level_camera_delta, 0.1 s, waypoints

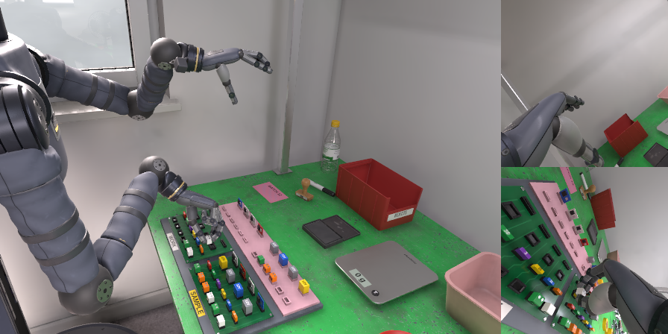R -92 590 730, 23 84 -49, 91 0 42, 8, tips 15 35 124, 24 58 125, 6 59 125, -10 43 56, -22 42 51. L 8 230 902, 66 74 13, -73 67 -15, 96, tips 15 12 123, 21 -106 124, 4 -106 125, -13 -107 122, -28 -104 102. Base. Camera 1421, 1 46 89, 100 -3 0

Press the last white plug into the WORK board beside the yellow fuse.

R458502532500500500492t502514495i498493498m500494498r500499500l501499501 L500501500500500501500
